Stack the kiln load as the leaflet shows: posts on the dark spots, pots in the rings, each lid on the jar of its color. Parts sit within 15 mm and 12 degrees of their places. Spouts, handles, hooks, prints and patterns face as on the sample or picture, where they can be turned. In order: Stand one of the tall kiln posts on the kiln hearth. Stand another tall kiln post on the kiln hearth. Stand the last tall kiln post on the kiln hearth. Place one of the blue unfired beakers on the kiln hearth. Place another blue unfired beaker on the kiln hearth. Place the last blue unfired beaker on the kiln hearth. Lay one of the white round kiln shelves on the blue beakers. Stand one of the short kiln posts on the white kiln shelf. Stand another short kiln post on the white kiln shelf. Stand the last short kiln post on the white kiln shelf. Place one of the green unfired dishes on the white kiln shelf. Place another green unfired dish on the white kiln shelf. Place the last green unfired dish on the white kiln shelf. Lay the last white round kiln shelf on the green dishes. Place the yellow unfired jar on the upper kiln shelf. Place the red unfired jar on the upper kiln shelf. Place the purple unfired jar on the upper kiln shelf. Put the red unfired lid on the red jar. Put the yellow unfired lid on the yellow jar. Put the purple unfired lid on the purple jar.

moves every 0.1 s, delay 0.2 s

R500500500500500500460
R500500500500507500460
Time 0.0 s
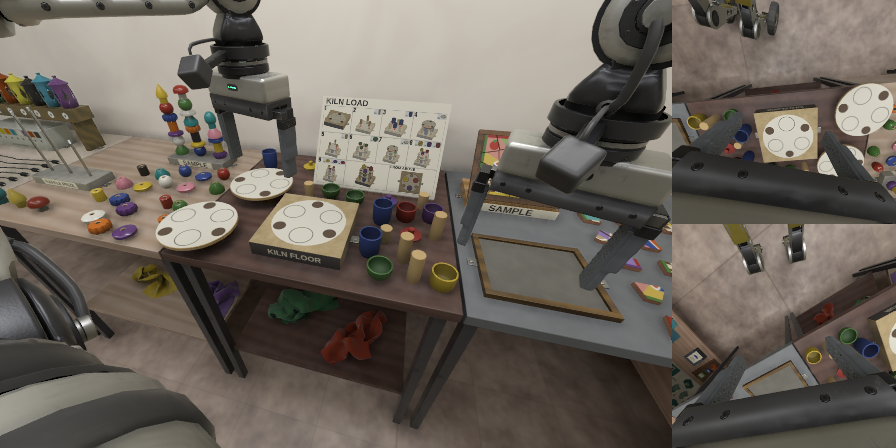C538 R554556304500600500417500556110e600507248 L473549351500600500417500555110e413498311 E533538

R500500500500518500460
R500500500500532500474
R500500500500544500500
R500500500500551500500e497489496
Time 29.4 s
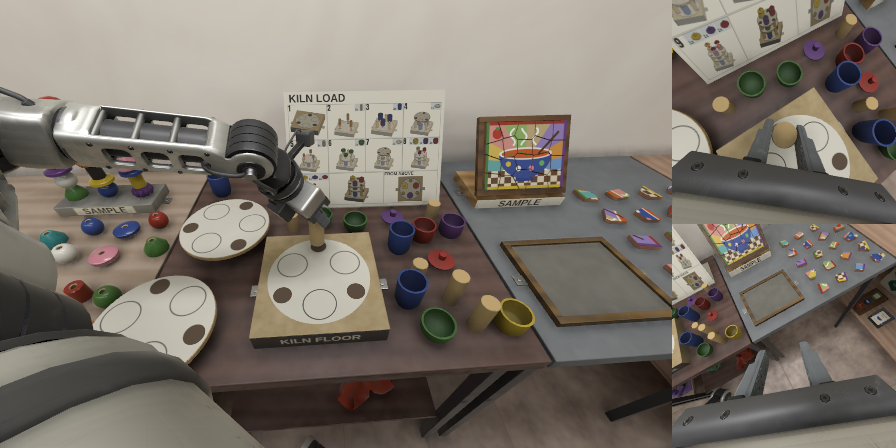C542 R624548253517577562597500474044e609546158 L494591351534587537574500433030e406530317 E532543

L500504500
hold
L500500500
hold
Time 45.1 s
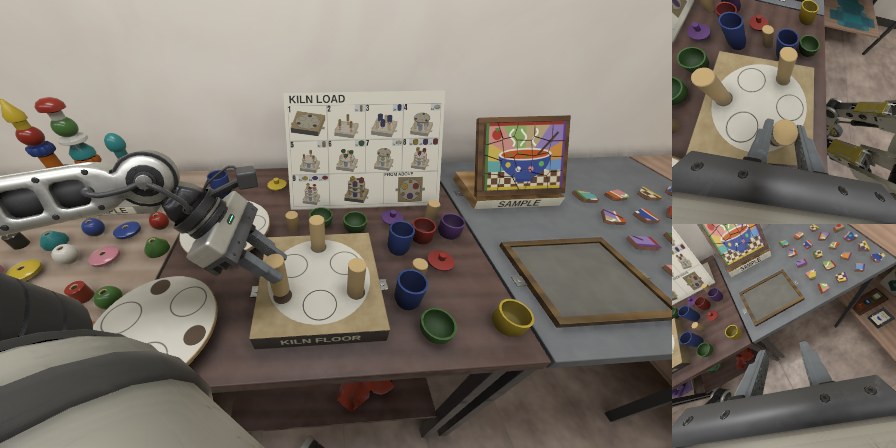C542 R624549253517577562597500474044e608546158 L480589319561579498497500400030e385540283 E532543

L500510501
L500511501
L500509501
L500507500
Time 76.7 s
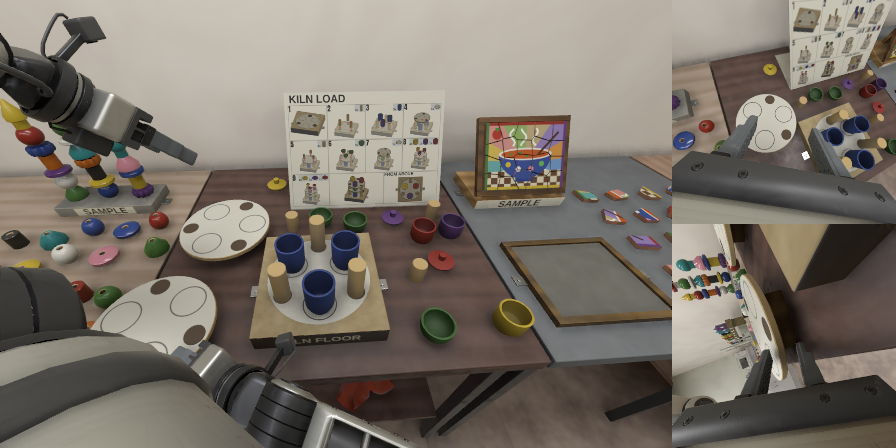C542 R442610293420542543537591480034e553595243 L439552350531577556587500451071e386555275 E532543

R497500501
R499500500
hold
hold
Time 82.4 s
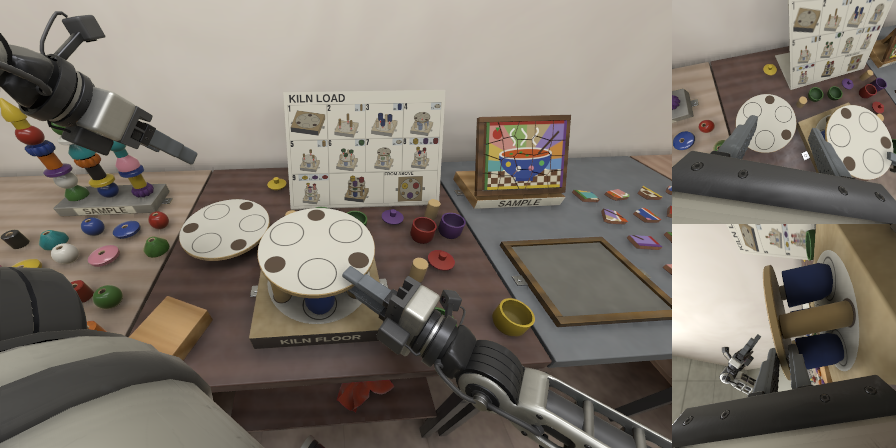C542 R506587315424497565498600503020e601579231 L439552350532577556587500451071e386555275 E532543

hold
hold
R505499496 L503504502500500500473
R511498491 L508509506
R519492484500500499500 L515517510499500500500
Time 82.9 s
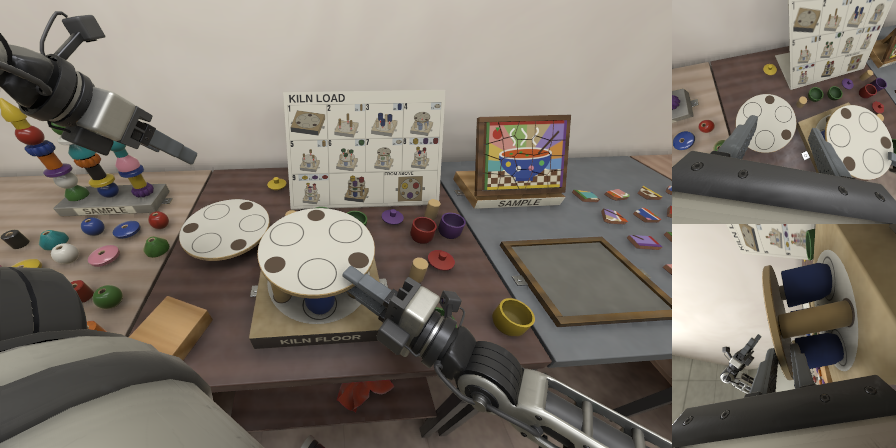C542 R506587314424496565498600503020e602578230 L439552350532577556587500451071e386555275 E532543

R524484479500499497500 L521524514498501501500
R523474481501499492500 L525531517496501503500
R518467486502498487500 L527534518494501504500e503481528
R516469491503497483500 L527536518492501504500e506478534
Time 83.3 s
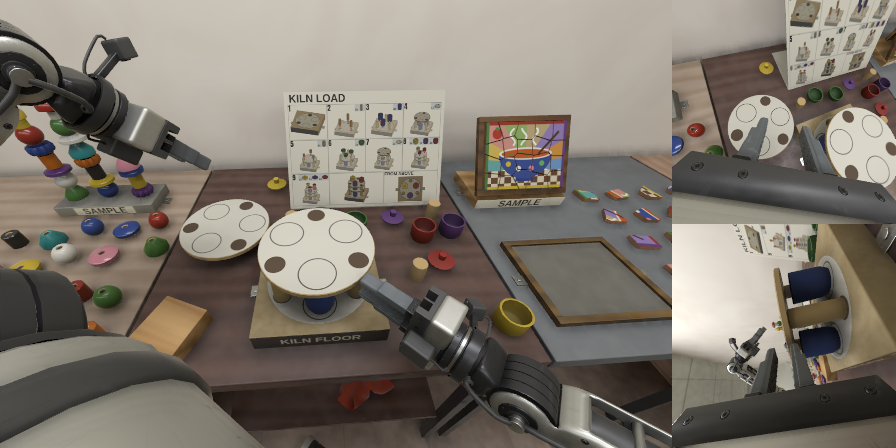C542 R515582307424499564501600503020e611571222 L446561355531578554587500450044e386550280 E532543

R517475493503497482500 L527536519492501504500e509474537
R518479494503497482500e519445502 L528536519492502505500e514473540
R519480494503497482500e516437501 L528535518492502505500
R520482495502497482500e511437498 L527535518493501504500
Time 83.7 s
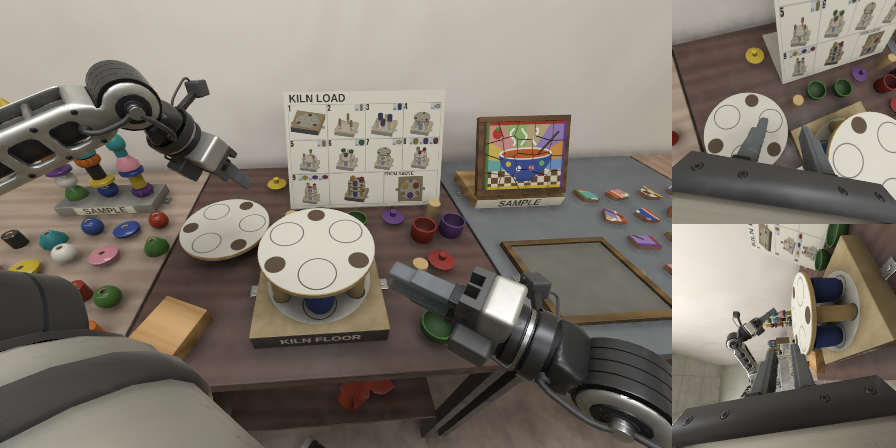C542 R523570303423516562526596507020e619552221 L458577363526586543586500448044e390539296 E532543

R521482495502498482500e507449492 L526536518493501504500
R521482495503497481500e504464487 L524534517
R522482494503497481500 L520529515498500501500e525493527
R522482494503497482500 L514521511e517501517
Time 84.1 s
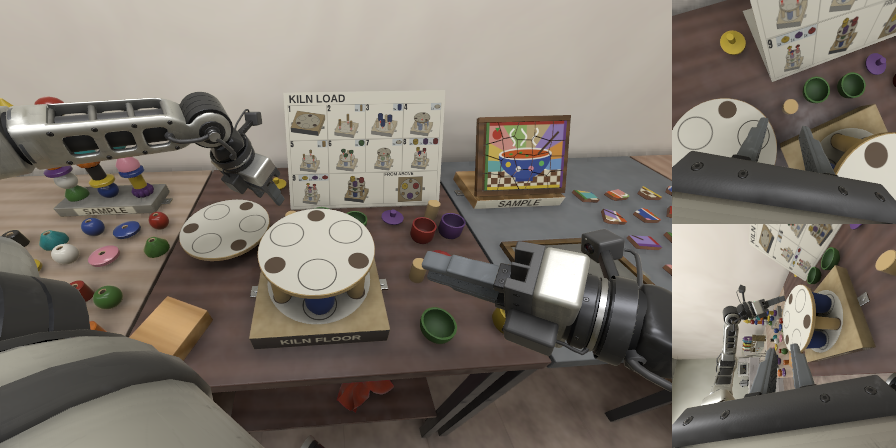C542 R532562300428535560551585512020e623530217 L470593371521592533584500446044e402529313 E532543

R522483494503497482500 L508514506
R523482495503497482500 L503506503
R524483495503497482500
R524483495502497482500
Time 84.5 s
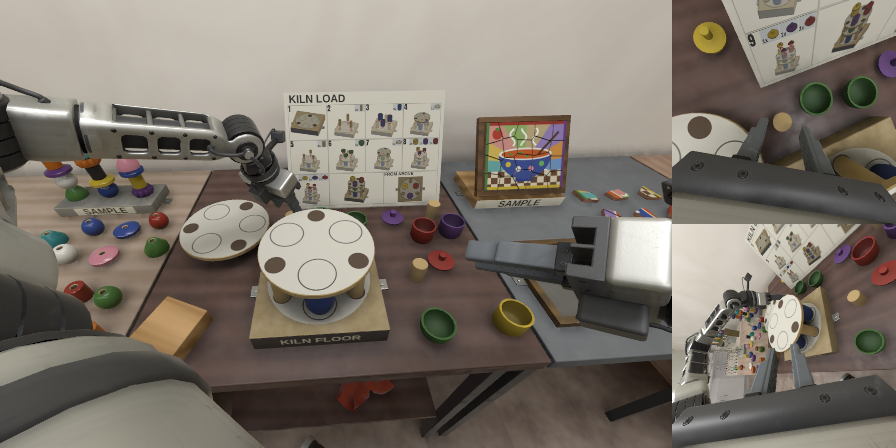C542 R542554297438552559572567518020e623523210 L475602374520592532585500447044e407529318 E532543

R524483495502497482500
R526484495503498482500
R527486494503498482500
R528489493503497482500
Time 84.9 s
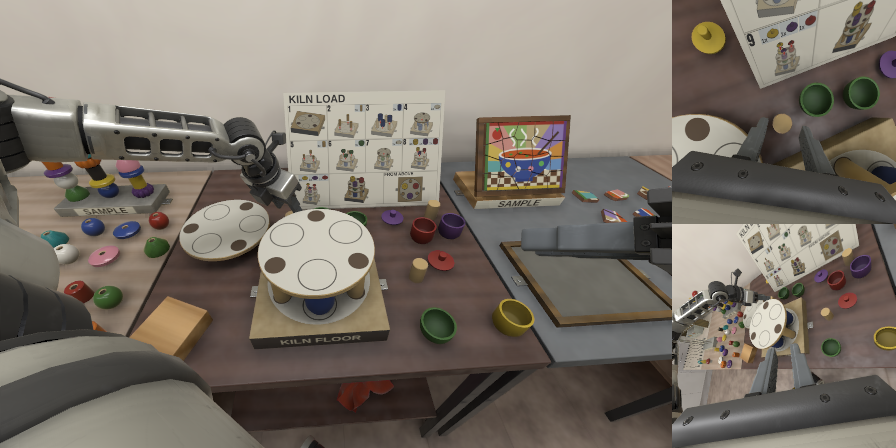C542 R553547295451565559587544524020e623517205 L475602375521592532585500447044e407529318 E532543

R531493493503497482500
R536499491502498482500
R539506489502498483500e499503477
R539516488502498487500
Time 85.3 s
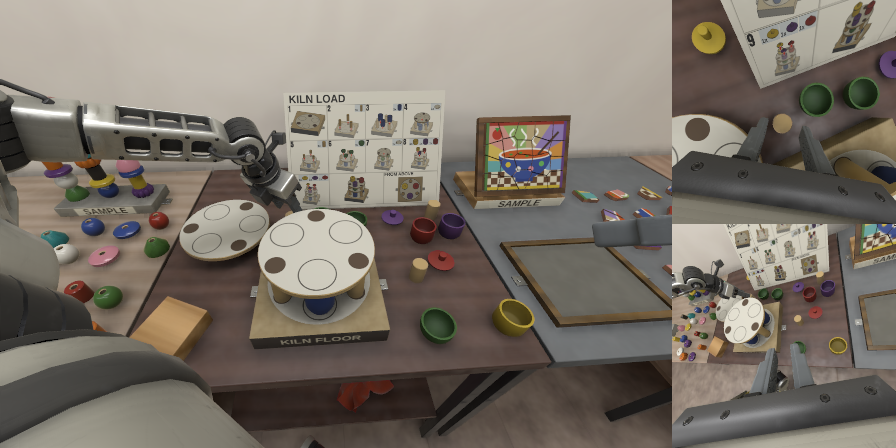C542 R566543292468573560594517529020e623516198 L475602375521592532585500447044e407529318 E532543

R535524488501499492500
R525521491
R513514495
R505507498 L500500500
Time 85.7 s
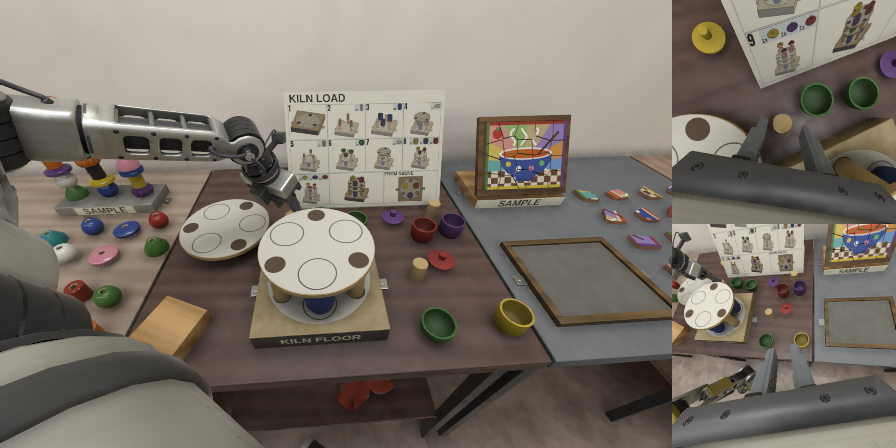C542 R582550286479577561595501531020e622522187 L475602375521592532585500447044e407529318 E532543

hold
hold
R500500500
L500501501
L501506502
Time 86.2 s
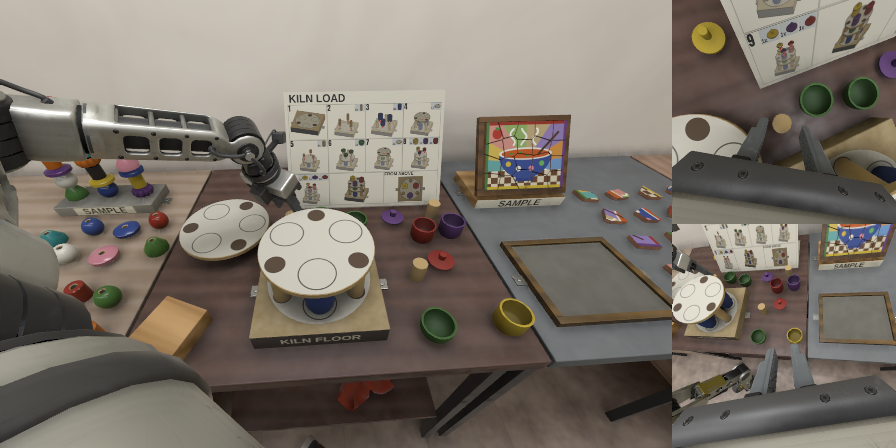C542 R584552285480577561595501531020e622523186 L475602374521592532585500447044e407529318 E532543

L502513502
L502518503
L502519504
L501516503
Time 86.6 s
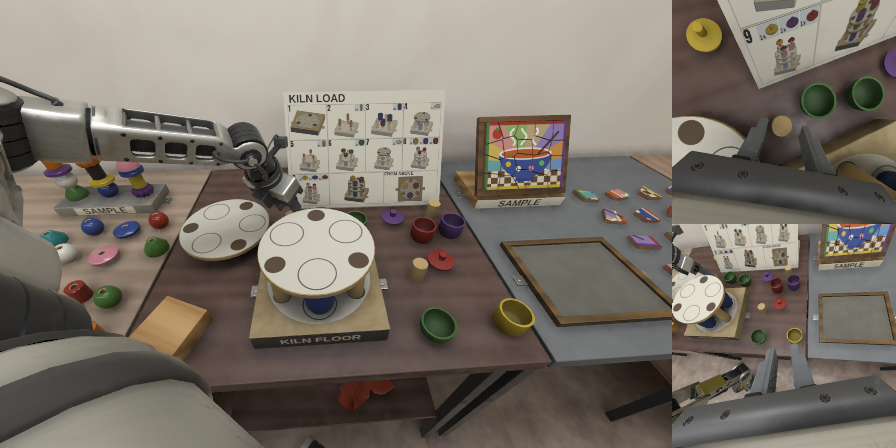C542 R584552285480577561595501531020e622523186 L476606376521592532585500447044e409530320 E532543

L501513502
L500508501
L500504501
hold
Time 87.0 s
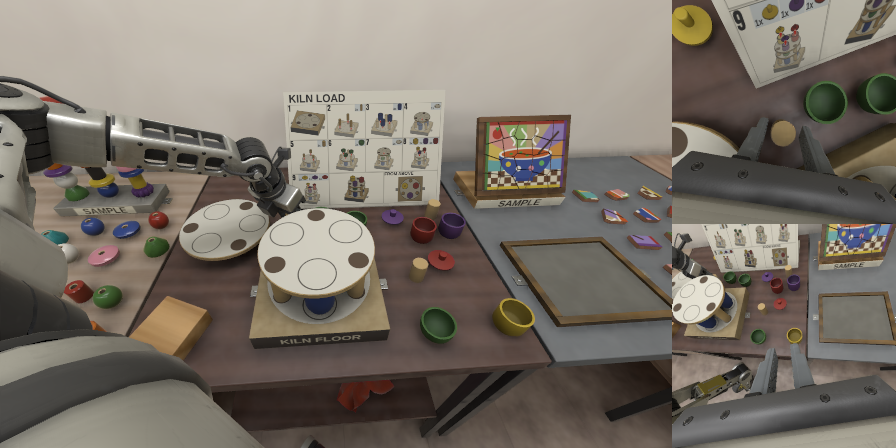C542 R584552285480577561595501531020e622523186 L476612377521592532585500447044e411531322 E532543

hold
hold
L500500500500500500480
hold
hold
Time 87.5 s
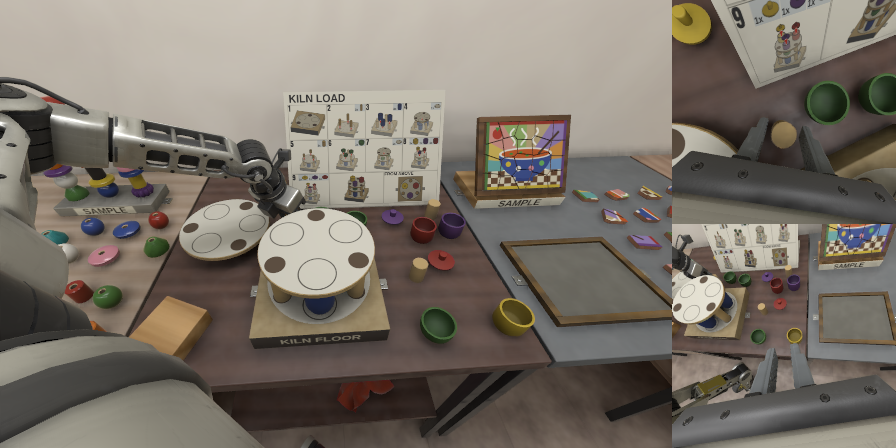C542 R584552286480577561595501531020e622523186 L476613377521592532585500447030e412531322 E532543

hold
L500500500500500500492
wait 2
L500494500
L500485500
L501471499
L502460498
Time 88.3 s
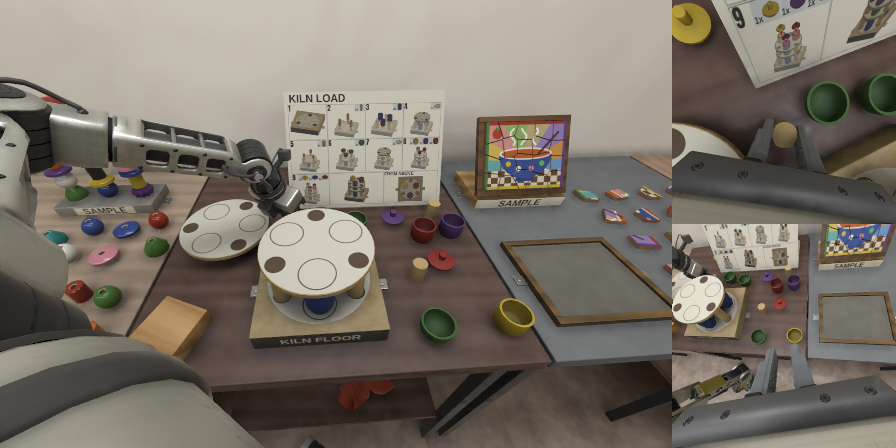C542 R584552285480577561595501531020e622523186 L476611377521592532585500447030e411530321 E532543

L505453494
L508451489
L512453483
L516457478
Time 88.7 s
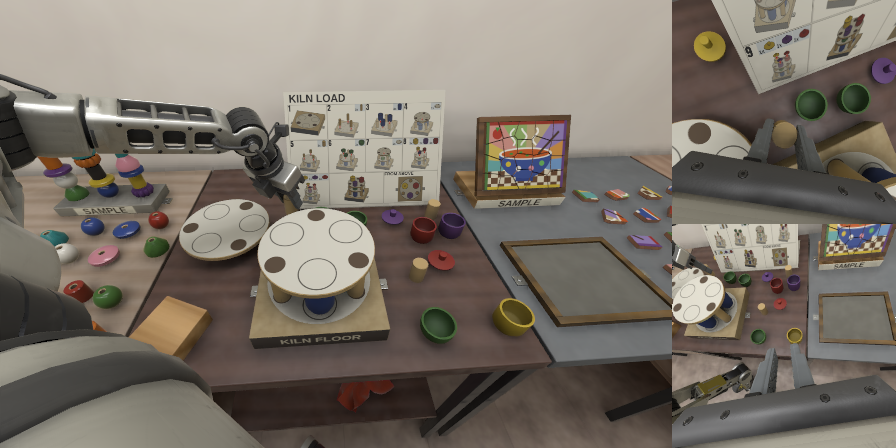C542 R584552286480577561595501531020e622523186 L478593375521592533585500447030e407528318 E532543

L520464471
L523471466
L524480465499500501500
L523490468
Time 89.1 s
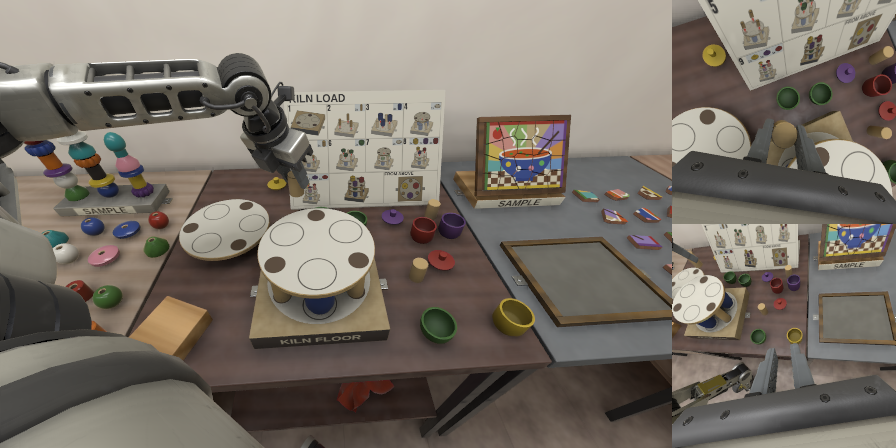C542 R584552286480577561595501531020e622523186 L485575364521592533585500447030e408524318 E532543

L516501478e509492506
L508507488
L503506495
hold
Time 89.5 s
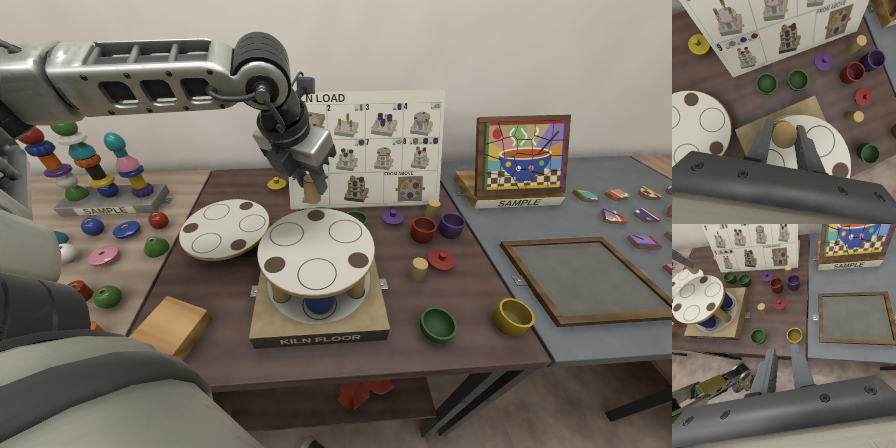C542 R584552286480577561595501531020e622523186 L493572352520593532585501447030e412521321 E532543

hold
hold
L500506500
L500512500501500499500
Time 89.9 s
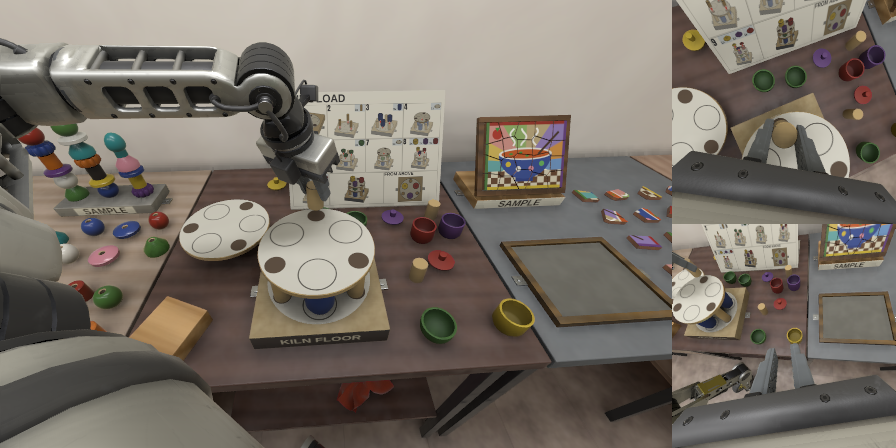C542 R584552285480577561595501531020e622523186 L494574351520593532585500447030e412521321 E532543

L500513500
L499511500
L500508501
L500505500
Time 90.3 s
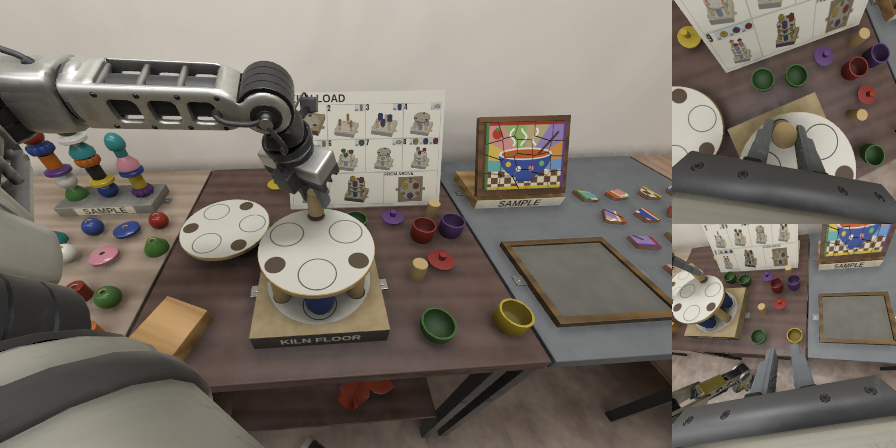C542 R584552285480577561595501531020e622523186 L494579351521592533585500447030e411523321 E532543

hold
hold
L500501500500500500517
hold
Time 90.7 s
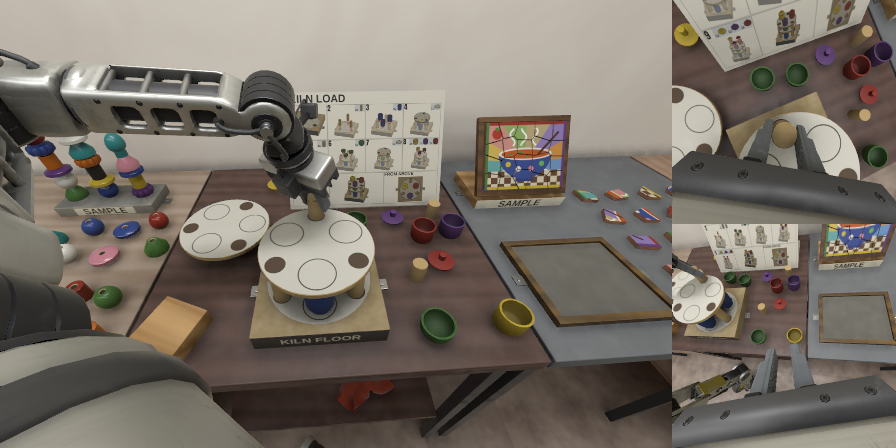C542 R584552286480577561595501531020e622523186 L494580351521592533585500447030e411523321 E532543

hold
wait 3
L500493500
L500485499
L502475498
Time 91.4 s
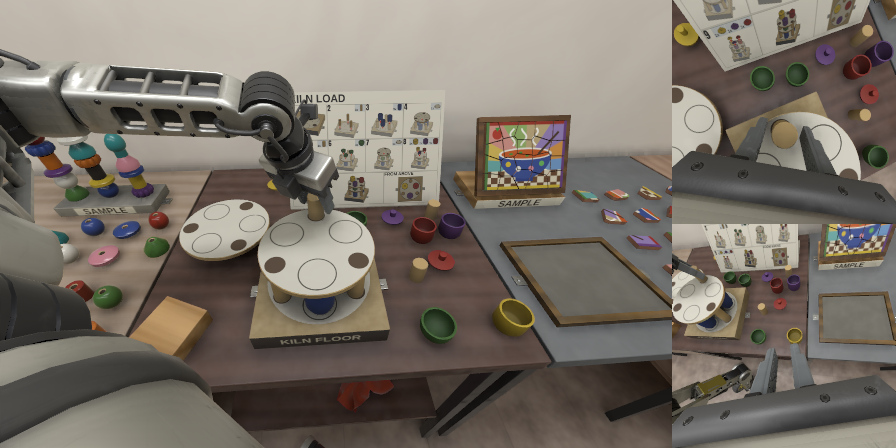C542 R584552285480577561595501531020e622523186 L494580351521592533585500447047e411523321 E532542

L506469496
L515474493
L525485491500502500500e521484511
L535499490500506500500e529483514
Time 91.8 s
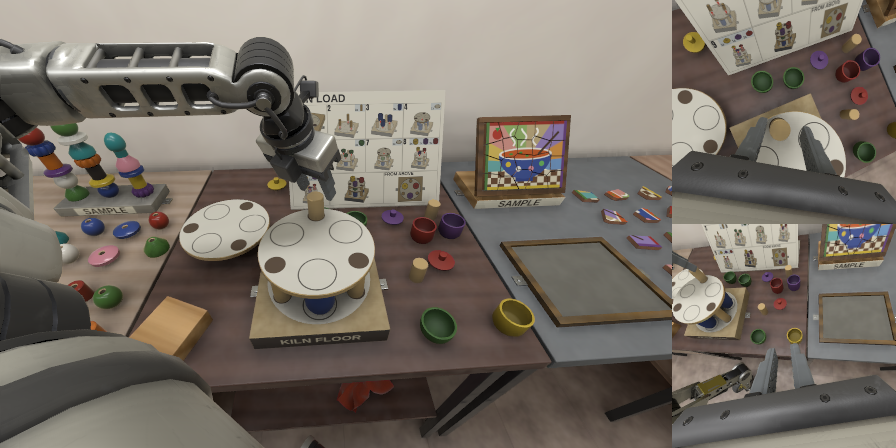C542 R584552286480577561595501531020e622523186 L496569350521592533585500447047e414520322 E532543

L541511489500509500500e535491517
L545520488500513500500e536496517
L546525488500517500500
L546527488500518500500
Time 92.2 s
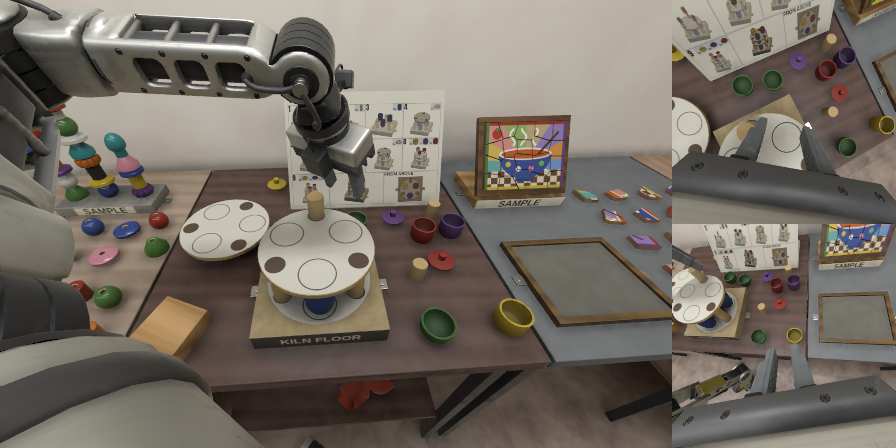C542 R584553286480577561595501531020e622523186 L512570345524592530579500438047e429515329 E532542

L545529488500518499500
L543532489500518499500
L539535490500516500500
L530538493500512500500e533515505
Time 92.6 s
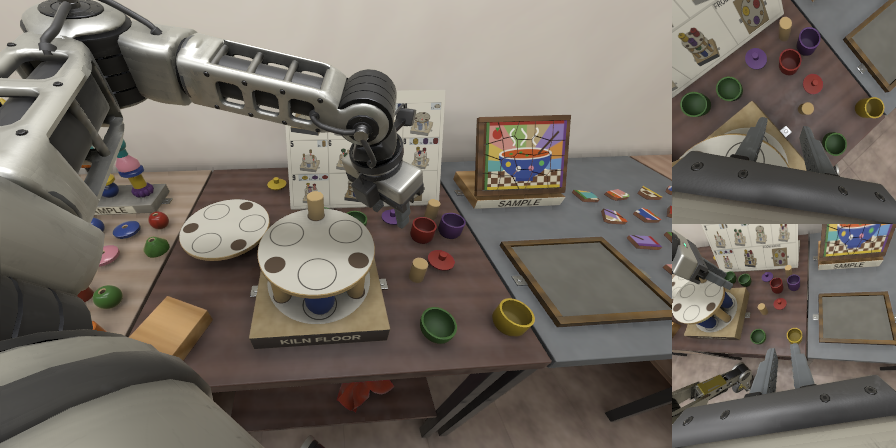C542 R584552286480577561595501531020e622523186 L531582339531592523559500420047e446519334 E532543

L522538496500507499500
L513529499500503499500
L505519500
L501509500
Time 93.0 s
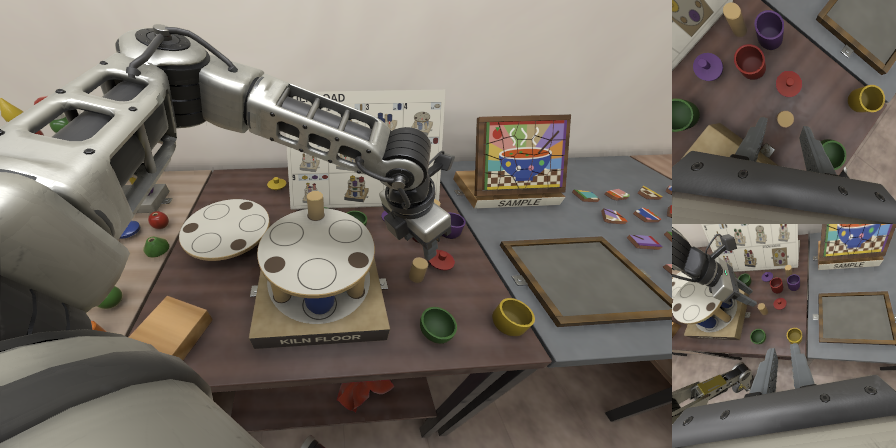C542 R584552285480577561595501531020e622523186 L544598336534592517546500411047e458525336 E532543

L500503500
hold
hold
L501506501
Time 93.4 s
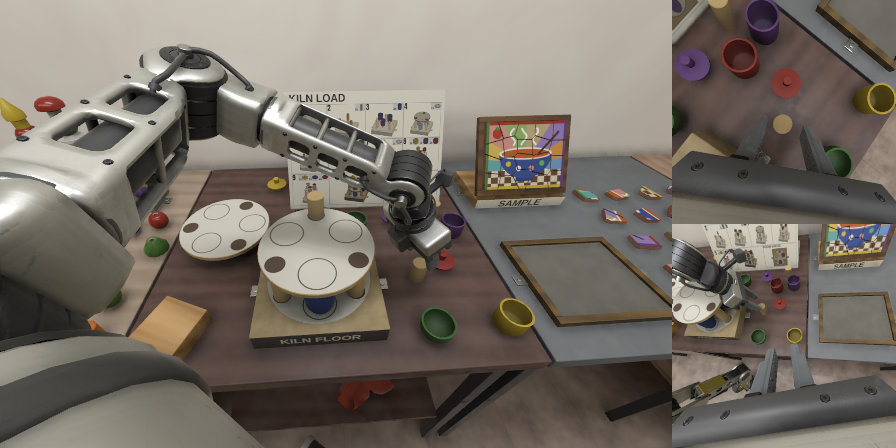C542 R584552286480577561595501531020e622523186 L545601336534592518546500411047e458527336 E532543

L502513501
L503518502
L503519502
L503517502
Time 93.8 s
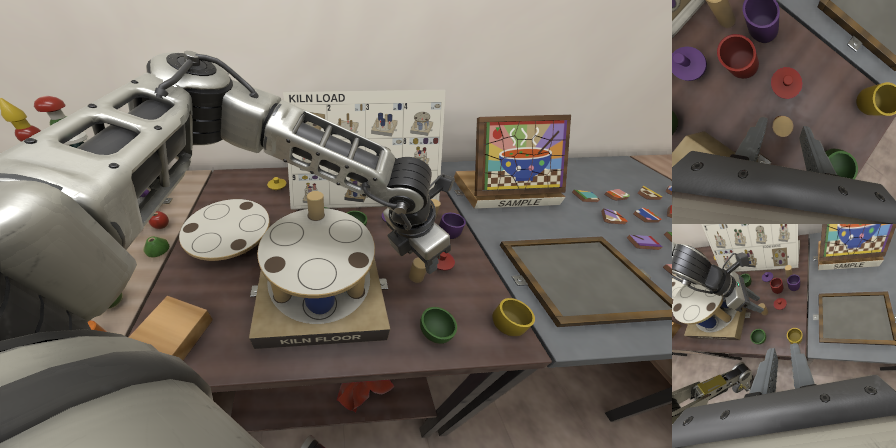C542 R584552286480577561595501531020e622523186 L545606337534592518546500411047e460529336 E532543

L502513501
L501508500
L500504501
hold
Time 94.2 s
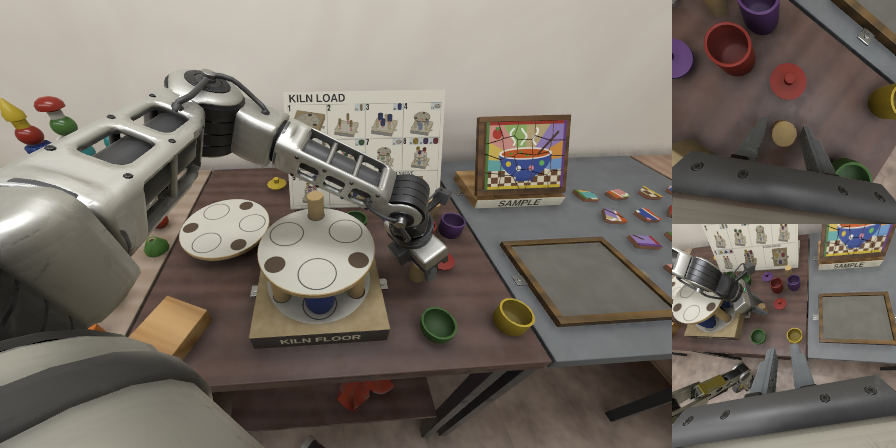C542 R584552285480577561595501531020e622523186 L546612337534592518546500411047e462533336 E532543

L500500500
hold
hold
L500500500500500501478
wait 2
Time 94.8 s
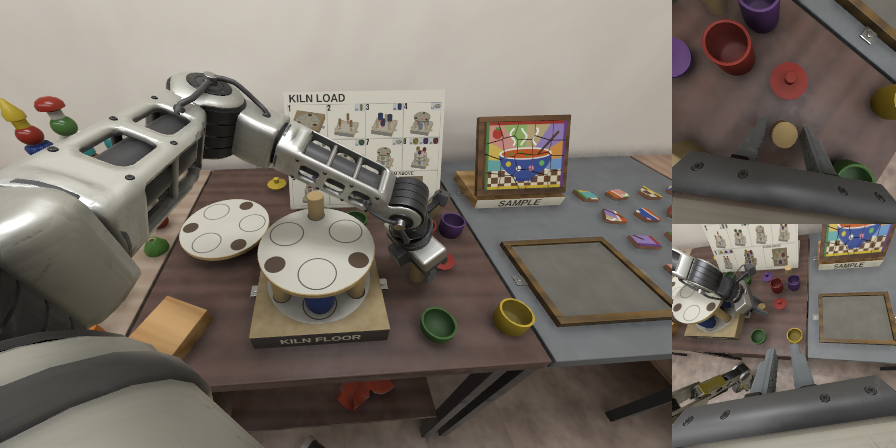C542 R584552285480577561595501531020e622523186 L546612338534592518546500411041e462533336 E532543

hold
L500500500500500499492
hold
hold
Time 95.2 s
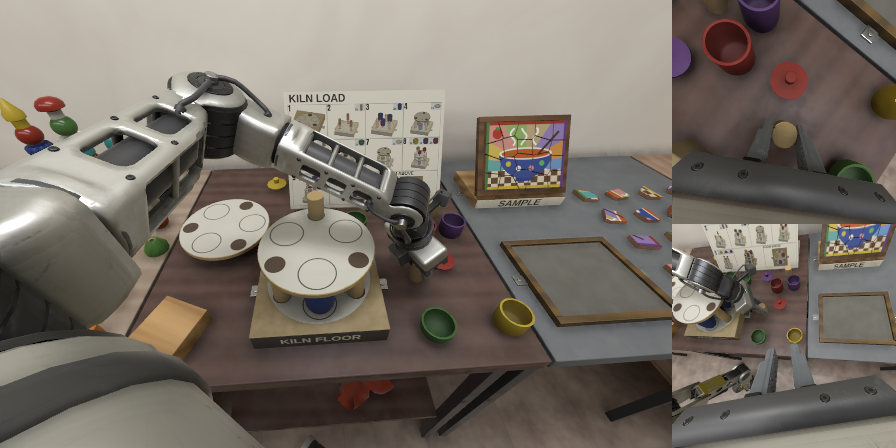C542 R584552285480577561595501531020e622523186 L546612338534592518546500411030e462533336 E532543

L500493499
L498484499
L496470498e492482500
L493459496e489475499
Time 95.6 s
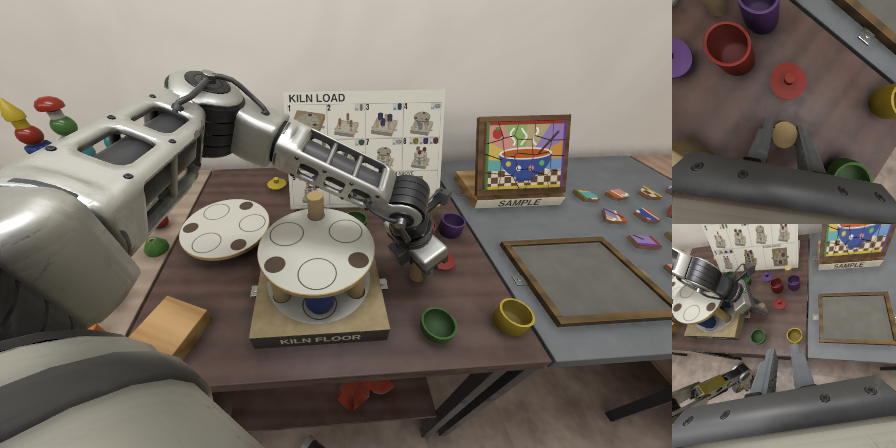C542 R584552286480577561595501531020e622523186 L546608337534592518546500411029e461532336 E532543

L488452494e482474498
L482452492500500501500e478474496
L476454489
L470458485
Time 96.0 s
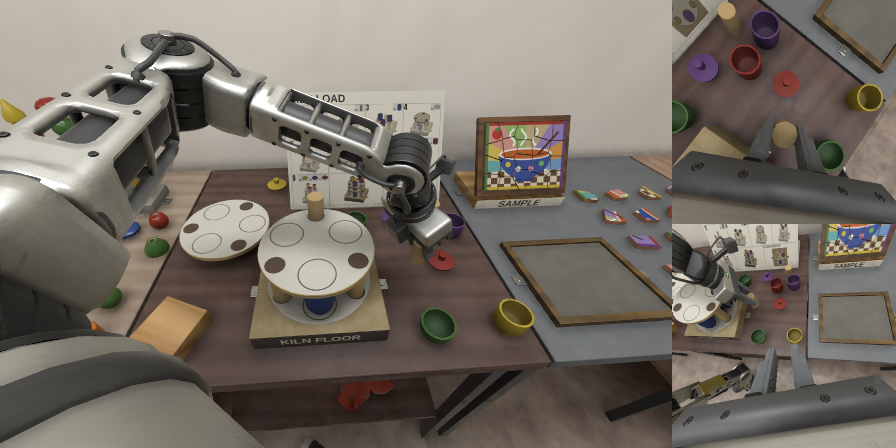C542 R584553285479577561595501531020e622523186 L541590335534592518546500411029e453520335 E532542

L463465482
L459472481
L459481481
L462489481
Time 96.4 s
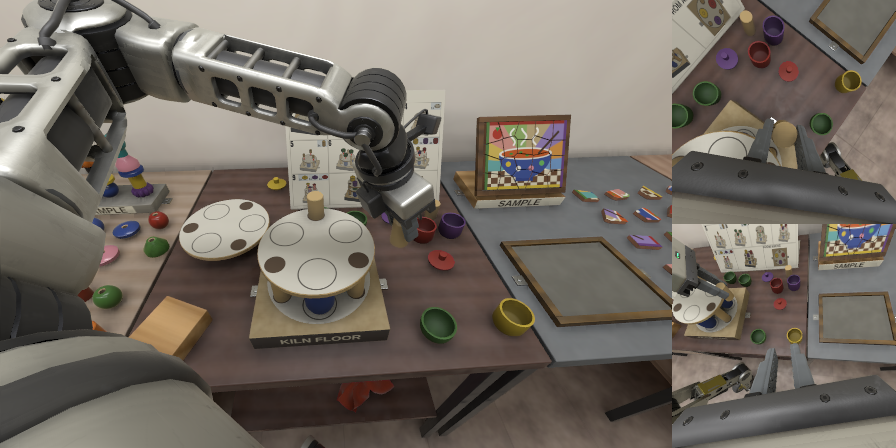C542 R584552286479577561595501531020e622523186 L525574328534592518546500411029e436514331 E532543

L473500487
L485508493
L494507497
hold
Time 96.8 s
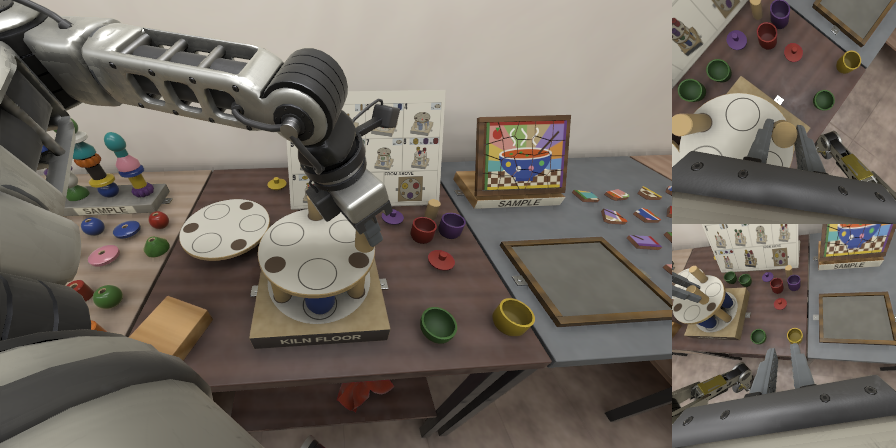C542 R584552285479577561595501531020e622523186 L513573322534592518546500411029e425516328 E532542

hold
L500507501e501499500
L500513502
L500513502
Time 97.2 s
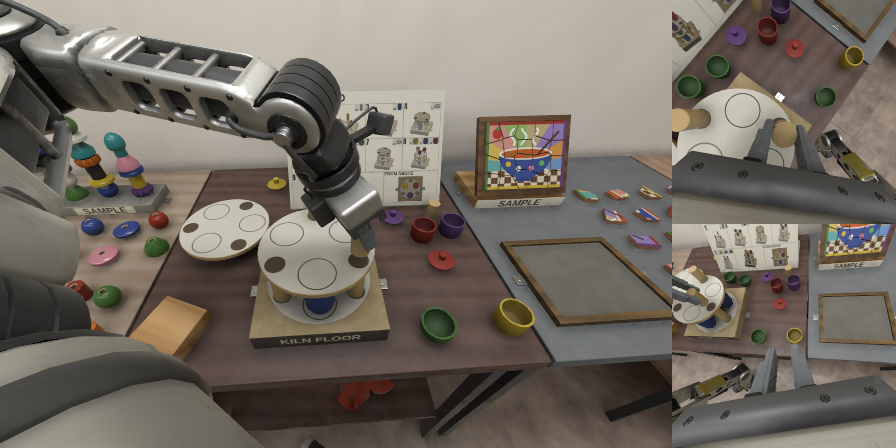C542 R584552285480577561595501531020e622523186 L513574322533593518546500411029e424517327 E532542

L499511501
L499508500501499499500
L500505500
L500502500500500500500
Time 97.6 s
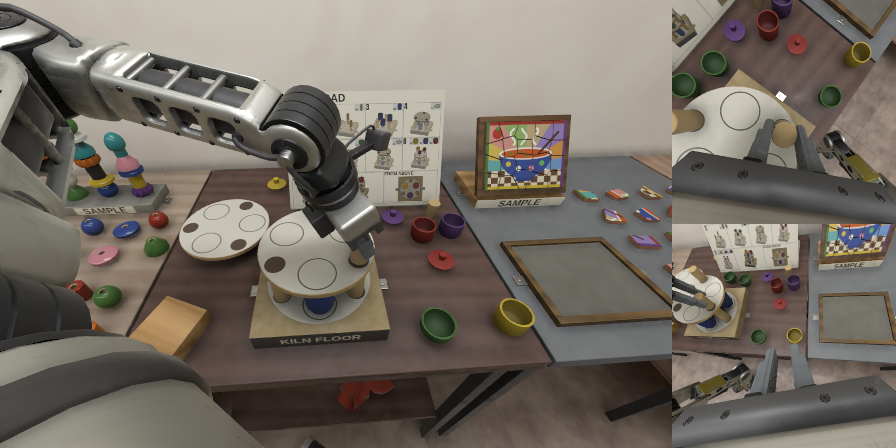C542 R584552285480577561595501531020e622523186 L513579322534592518547500412029e424519328 E532543

L500501500
hold
hold
L500501500500500500517
hold
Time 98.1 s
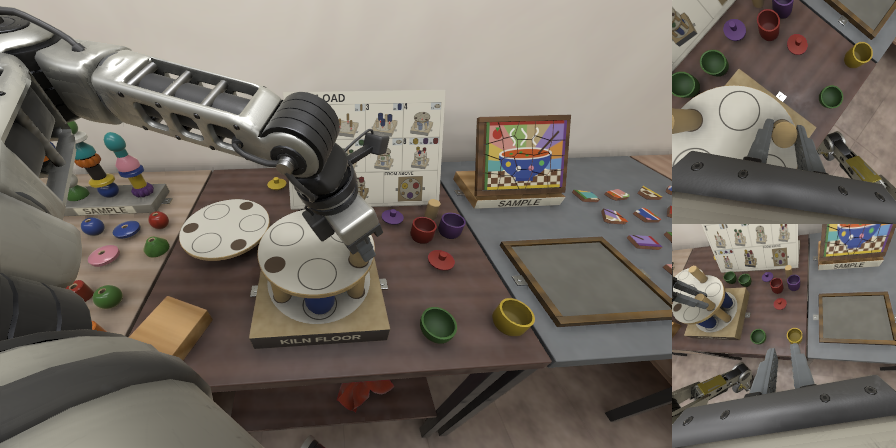C542 R584552286480577561595501531020e622523186 L513580322534592518547500412029e424519328 E532543

hold
hold
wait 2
L499494499
L498487499
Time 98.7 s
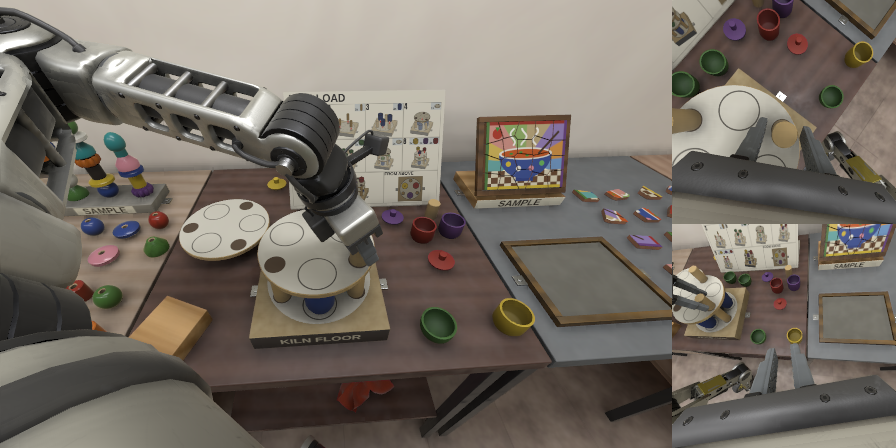C542 R584552285480577561595501531020e622523186 L513580322534592518547500412046e424519328 E532543

L499479500
L503475503
L510483510
L519495518
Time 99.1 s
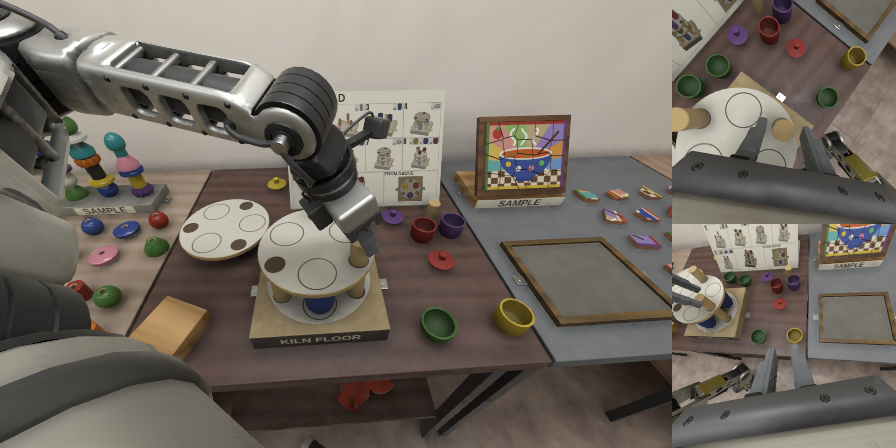C542 R584552286480577561595501531020e622523186 L513572323534592518547500412046e424516327 E532543

L526508526501500498500e522498509
L531515533502500496500e523503510
L533518536503500494500e522508510
L533519537504500492500e520512509
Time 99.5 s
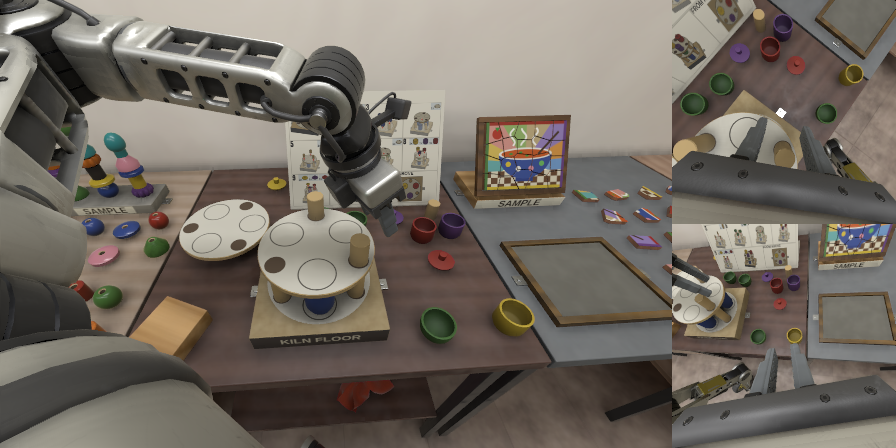C542 R584553286480577561595501531020e622523186 L523574333536591519547500412046e432516331 E532542

L533519537505500491500e519514508
L532518538505500491500e520514507
L531518539505500491500e520513506
L531518539505500491500
